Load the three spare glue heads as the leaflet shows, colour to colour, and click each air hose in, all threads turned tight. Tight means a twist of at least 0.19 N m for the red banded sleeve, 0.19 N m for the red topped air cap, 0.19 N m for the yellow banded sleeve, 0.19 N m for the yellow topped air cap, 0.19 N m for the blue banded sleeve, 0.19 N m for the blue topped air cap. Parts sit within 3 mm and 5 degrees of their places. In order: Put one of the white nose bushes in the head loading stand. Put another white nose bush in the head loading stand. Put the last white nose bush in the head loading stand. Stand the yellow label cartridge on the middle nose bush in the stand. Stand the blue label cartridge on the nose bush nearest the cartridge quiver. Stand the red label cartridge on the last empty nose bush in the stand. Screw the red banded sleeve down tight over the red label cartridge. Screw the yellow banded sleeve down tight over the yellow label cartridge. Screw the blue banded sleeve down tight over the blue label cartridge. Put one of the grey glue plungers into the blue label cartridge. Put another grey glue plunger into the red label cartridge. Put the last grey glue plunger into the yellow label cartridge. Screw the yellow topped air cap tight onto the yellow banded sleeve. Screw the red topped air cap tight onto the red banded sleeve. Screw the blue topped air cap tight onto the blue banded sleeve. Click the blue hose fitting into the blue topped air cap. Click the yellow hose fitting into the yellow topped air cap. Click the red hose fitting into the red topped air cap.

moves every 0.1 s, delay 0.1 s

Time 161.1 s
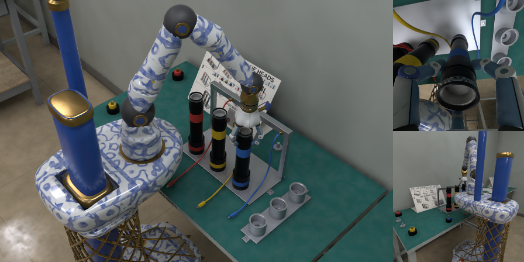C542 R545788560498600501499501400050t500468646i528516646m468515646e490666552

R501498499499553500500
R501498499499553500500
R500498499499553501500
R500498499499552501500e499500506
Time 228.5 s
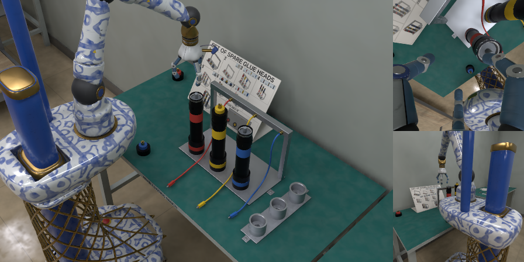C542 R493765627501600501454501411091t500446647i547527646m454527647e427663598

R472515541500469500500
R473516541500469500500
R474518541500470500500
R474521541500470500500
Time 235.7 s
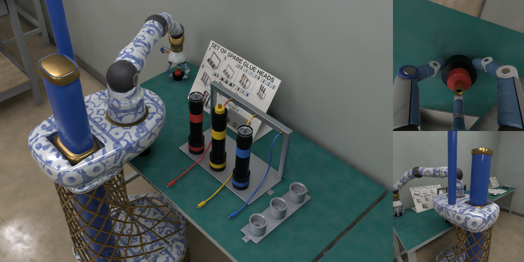C542 R473846738500600500588500548052t500467646i530517646m470518646e459739671

hold
hold
R500495499500499500500
R500489499500496500500
R502480499500490500500
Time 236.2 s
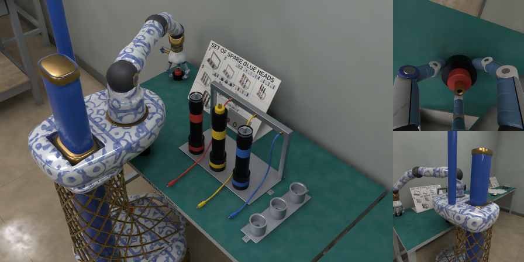C542 R473845738500600500588500548052t500467646i530517646m470518646e459738671

R504473498500483500500
R506467496500474500500
R507464495499467500500i467482482
R508464494499463500500
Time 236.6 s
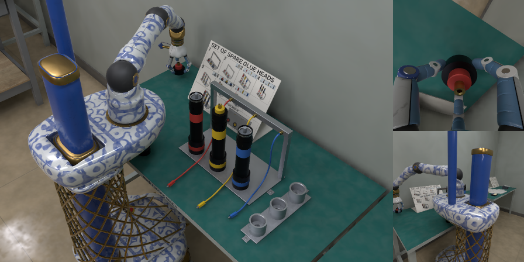C542 R474835737500600501573499569052t500467646i530517646m470518646e461728669

R509466494499462501500
R509467494499462501500
R510467494499461500500
R510468494500461500500
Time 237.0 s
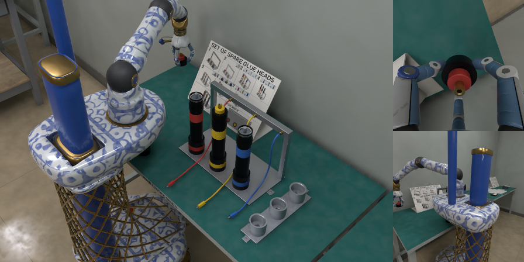C542 R478820735500600500525500597052t500467646i530517646m470518646e466717664

R510467494500460501500
R510468494499461500500
R510468493499461500500
R510469494499461500500i467483482
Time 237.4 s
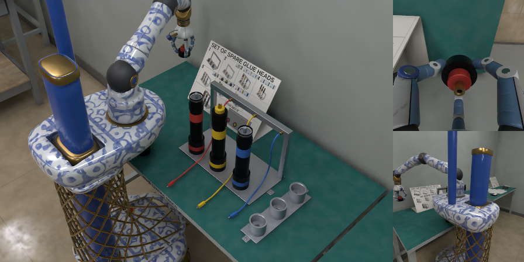C542 R483806732500600501467500594052t500467646i530517646m470518646e470708659

R511469494499461501500
R512470493499461501500
R512470493500461500500
R512469493500460500500
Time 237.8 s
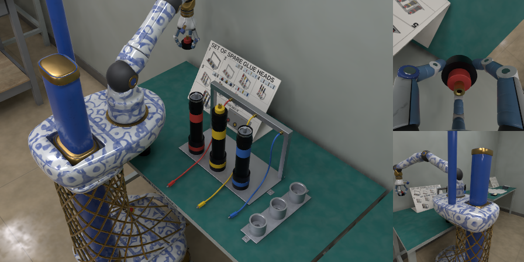C542 R487793730500600500421500561052t500467646i530518646m470518646e475703653

R511470493499460500500e511493487
R512471493499461500500
R513471492499461500500
R513471492500461501500
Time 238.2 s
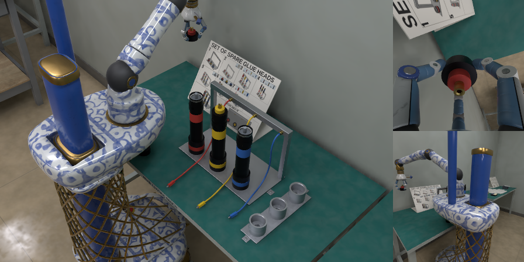C542 R493780727501600500400501507052t500467646i530518646m470518646e479699648

R513472493500462501500
R512474493499465500500
R510478494499470500500
R507484496500479500500
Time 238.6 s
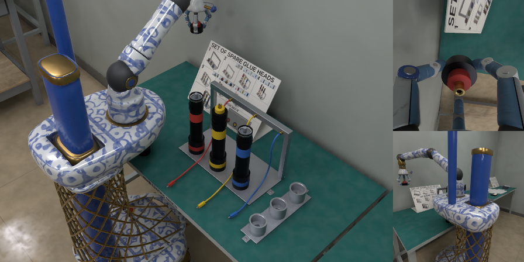C542 R498768724500600500412500453052t500467646i530518646m470518646e482697644

R505490497500487500500
R502496498500493500500
hold
Ri467483483m534482483
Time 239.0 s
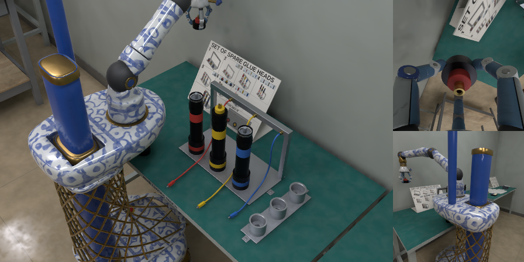C542 R501763722500600500425500434052t500467646i530518646m470518646e483696642

R500499500
hold
B498498500
B494494500
B489489500
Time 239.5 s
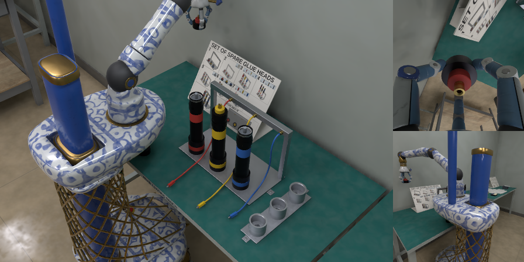C542 R501763722500600500425500434052t500468646i530518646m470518646e483696642

B484484500
B480480500
B476476500
B472473500
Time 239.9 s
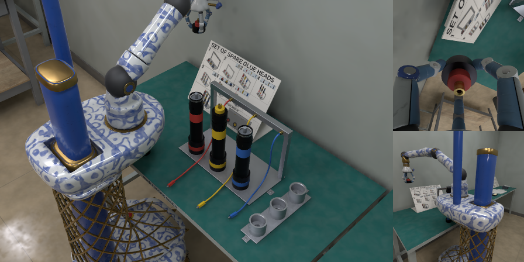C542 R500763713500600500425500434052t500468646i530518646m470518646e483696633

B468469500
B466466500
B463464500
B461462500
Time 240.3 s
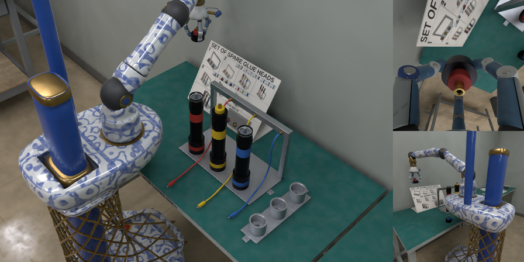C542 R499763694500600500425500434052t500468646i530518646m470518646e482696614

B460461500
B459459500
B458459500
B458459500
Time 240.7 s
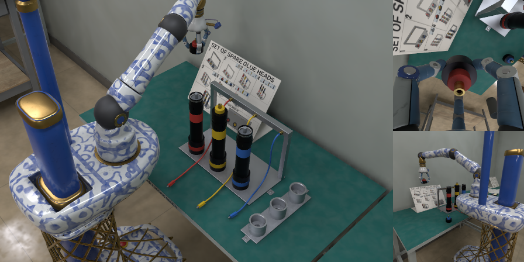C542 R498763671500600500425500434052t500468646i530518646m470518646e480696590

B459460500
B460460500
B461462500
B464465500
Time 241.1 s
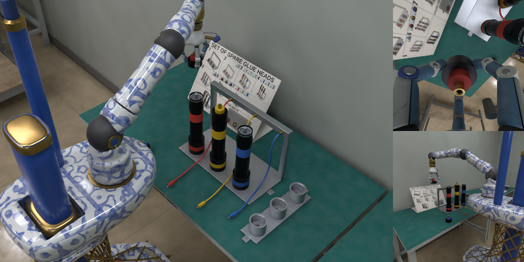C542 R497763646500600500425500434052t500468646i530518646m470518646e479696566

Rm535483483 B467467500
B469470500
B473473500
B477477500
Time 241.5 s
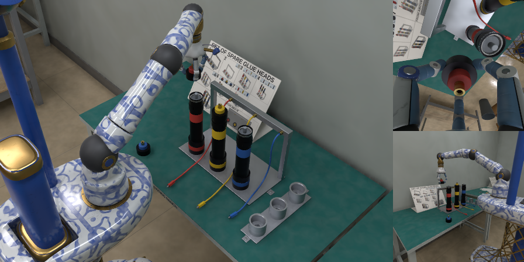C542 R496763625500600500425500434052t500468646i530518646m470519646e478696545

B481482500
B486486500
B490490500
hold
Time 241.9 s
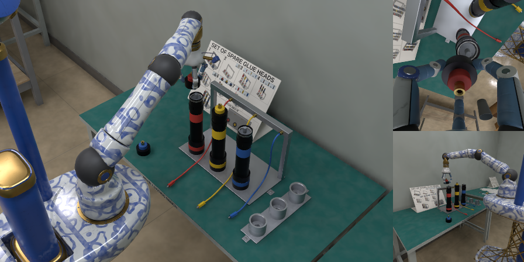C542 R495763613500600500425500434052t500468646i530518646m470519646e478696534

hold
hold
hold
Rm534481483
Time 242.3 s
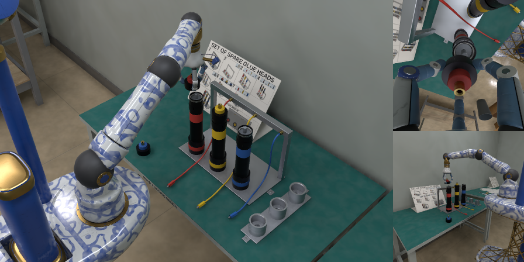C542 R495763612500600500425500434052t500468646i530518646m470519646e477696532

hold
hold
hold
R502499497500496500500
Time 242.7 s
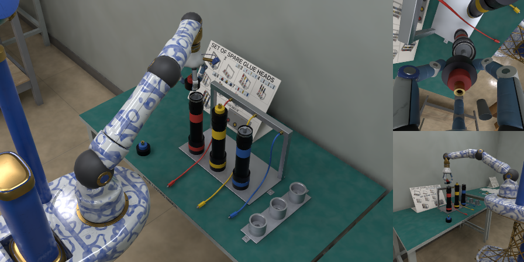C542 R495763612500600500425500434052t500468646i530518646m470519646e477696532

R505499495500490500500
R508500492500485500500
R509502491500483500500
R508503492500485500500
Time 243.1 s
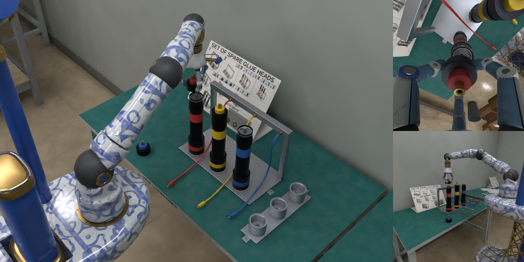C542 R497763610500600500437501422052t500468646i530518646m470519646e479696530

R506502494500489501500i466484482
R503501497500494501500
hold
hold
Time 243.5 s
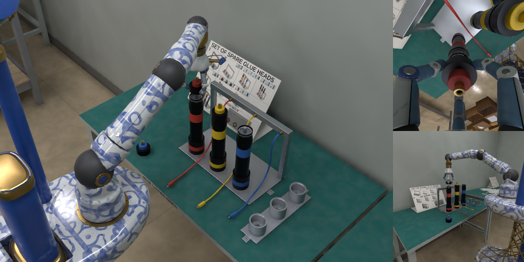C542 R500764608500600501448500414052t500468646i529519646m470519646e481696528

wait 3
R500500499
hold
hold
R499500500
hold
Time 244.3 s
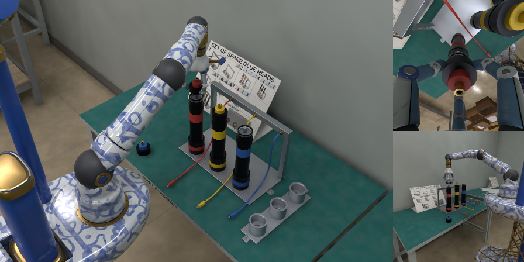C542 R500765608500600500448500415052t500468646i529519646m470519646e481696528

hold
R499501500
R497502501
R497504501i467482482m535482482
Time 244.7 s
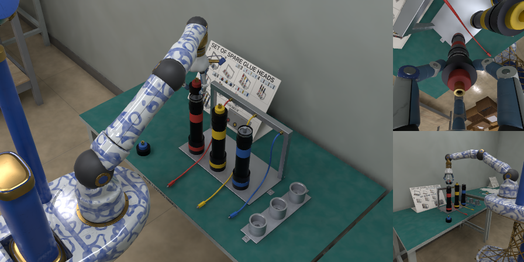C542 R499765608500600500448500415052t500468646i529519646m470519646e481696528

R499505500
R500505500
R500505500
R500505500
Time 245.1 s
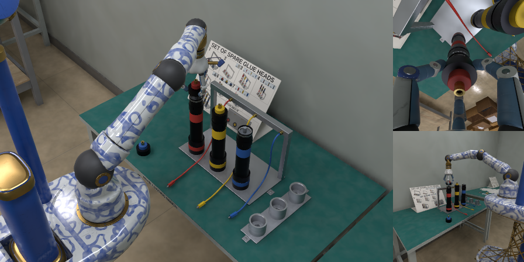C542 R499767608500600500448500415052t500468646i529518646m470519646e481696528

R500505499
R500505499
R500505500
R500505501
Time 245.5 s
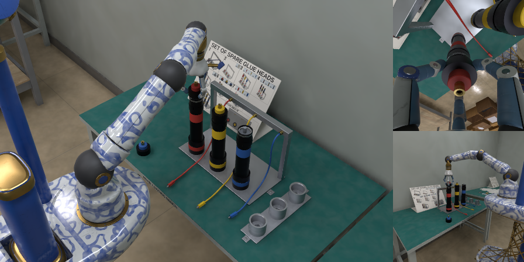C542 R499770608500600500448500415052t500468646i529518646m470519646e482697528

R500505500
R500505500
R500505499
R500505500
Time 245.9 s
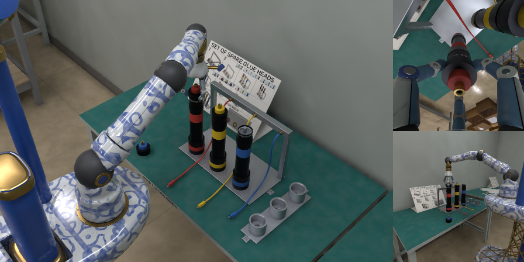C542 R499772608500600500448500415052t500468646i529518646m470519646e482697528

R500505500
R500505500
R500506499
R500506499
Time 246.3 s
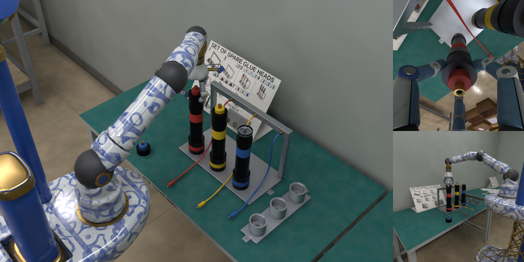C542 R499774608500600500448500415052t500468646i529518646m470519646e483698529

R500505500
R500506500
R500499500
Ri467483483m534482483
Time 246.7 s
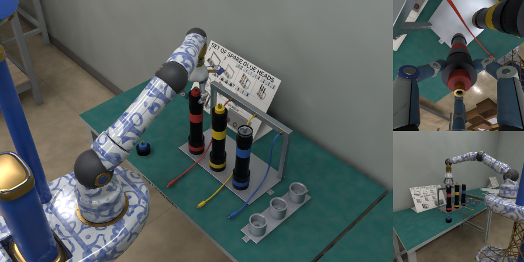C542 R499776608500600501448500415052t500468646i529518646m470519646e483699529

hold
R500499499
hold
hold
R500499499500505500500
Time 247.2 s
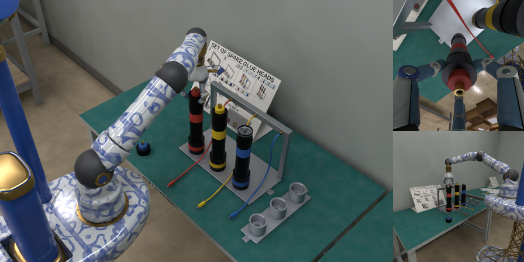C542 R499776608499600501448500415052t500468646i529518646m470519646e483698528

R500500499500513500500
R500500499500524500500
R500500499500534500500
R500500499500544500500
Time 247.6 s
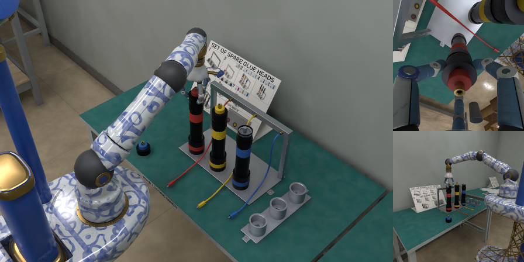C542 R499776608499600501428500430052t500468646i529518646m470519646e482698529

R500500500500551500500
R499500500499554500500
R499500500499555500500
R499500500500555500500
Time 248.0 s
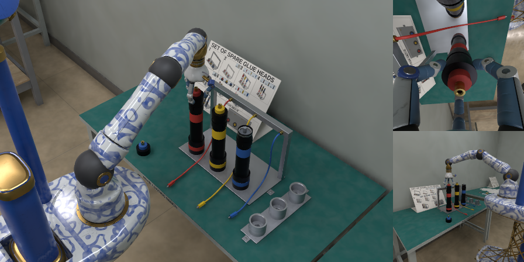C542 R499776608499600501400500499052t500468646i530518646m470519646e478695530

R500500500500554500500
R500500501500555500500
R500500501500554500500
R500500501500554500500
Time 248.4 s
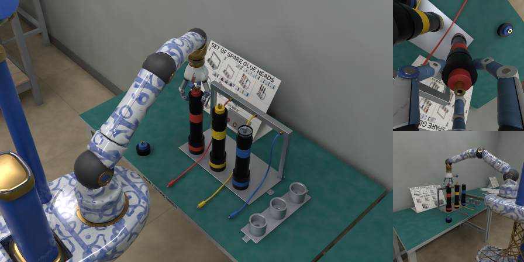C542 R499776608500600501430499572052t500468646i530518646m471519646e474693532

R500500501500555500500
R500500501500555500500
R501500501500555500500
R501500501500554500500i465484482
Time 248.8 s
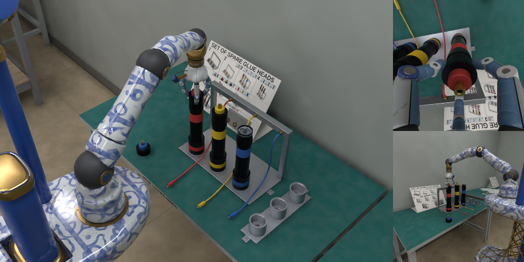C542 R498776607500600501504499600052t500468646i530517646m471519646e470691534

R501499502500555500500e494500504
R502499501500554500500
R502499501500554500500
R502499501500555500500
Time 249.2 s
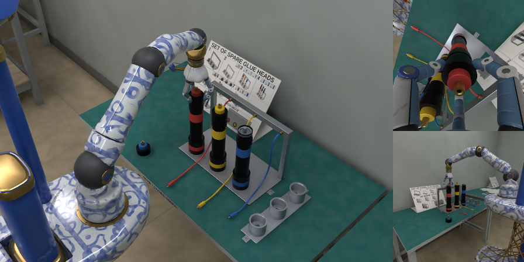C542 R498776608500600500575500566052t500467646i530517646m470519646e466690536

R502499501500555500500
R503499500500555499500
R503499500500555499500
R503499500500555500500
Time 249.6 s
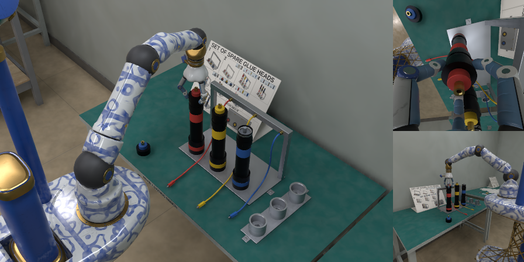C542 R498776608500600500600500491052t500467646i530518646m470519646e462690538

R503499500500555500500
R503499499500555499500
R502499499500555499500
R502499499500554500500
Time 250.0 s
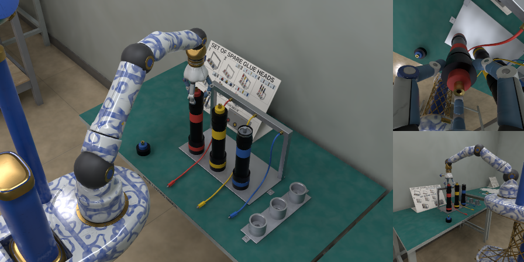C542 R498776608500600501562501422052t500467646i529518646m470519646e458691541

R502499498500555500500
R502498498499555500500
R502498498499553500500
R502498498500544499500
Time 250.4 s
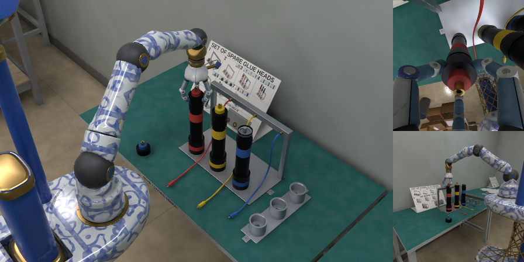C542 R498776608499600501486500401052t500468646i529518646m470519646e454691543

R501498498500533499500
R501499498499524500500e489505508
R501498499499513500500i466484482m534481482
R501498499500504500500
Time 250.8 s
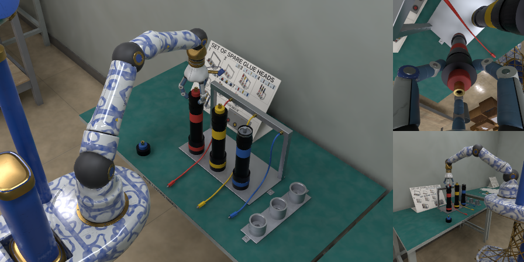C542 R498776608499600501444500417052t500468646i529518646m470519646e450693545

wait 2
R500499499t500517495i477489491m524487491
Rt500504499i494497499m506497499
R500500499t500499500i501500500m500501500
R500501499500497500500t500499500i501501500m499501500
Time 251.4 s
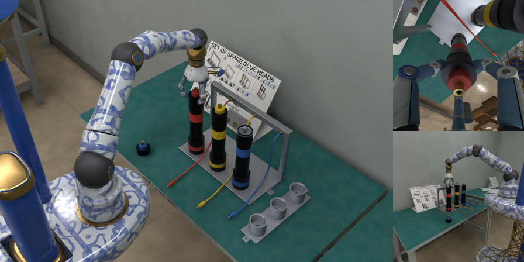C542 R499776608499600501442500418053t500467646i529519646m468518647e450693546

R500501499500484500500t500499500i501501500m499501500
R500501499500469500500t500498500i502501500m499501500
R500500500500456499500t500494500i505502500m496502500
R500500500500449499500t500493500i505501500
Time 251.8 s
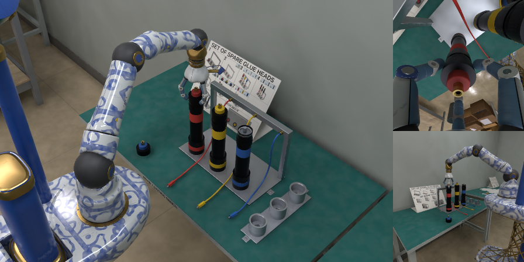C542 R499776608499600501463501407058t500464646i530520646m466520647e451693545

R500500500500446500500t500495500m498501500
R500499500500445500500i502500500
R500499500500445500500
R500500499500444500500i501500500
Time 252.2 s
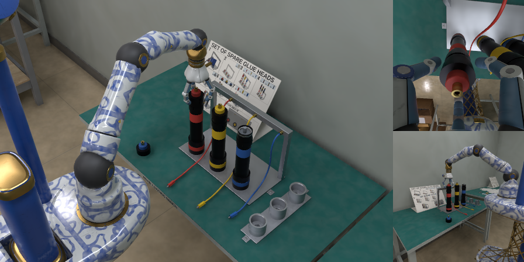C542 R499776608500600500539500408067t500458646i535521646m464521647e454691543

R501500499500445500500
R500500500501445501500
R499500501501445501500
R500500500500445500500
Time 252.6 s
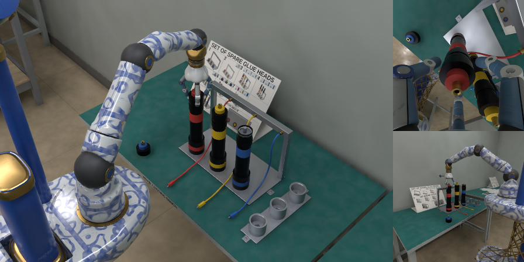C542 R499776608500600500590500457068t500458646i536521646m464521647e458690540

R500499500500444500500
R500499500500445500500
R500500500500445500500
R500500500500445500500
